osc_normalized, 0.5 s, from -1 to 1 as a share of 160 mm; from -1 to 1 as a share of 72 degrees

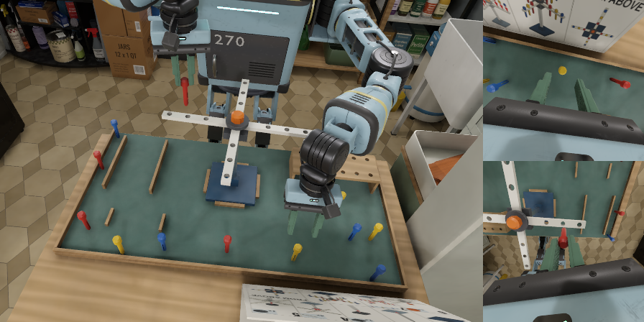R 461 -116 1201, 0 0 -100, 25 -97 0, 17. L 673 180 982, 25 -1 -97, -1 -100 1, 44. Base. Camera 1061 30 1630, -66 -1 -75, -8 99 7

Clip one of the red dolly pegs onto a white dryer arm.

[-0.348, 0.651, -0.064, 0.000, 0.000, 0.000, 0.84, 0.025, 0.007, -0.071, 0.005, -0.004, 0.001, 0.21, 0.000, 0.000, 0.000]
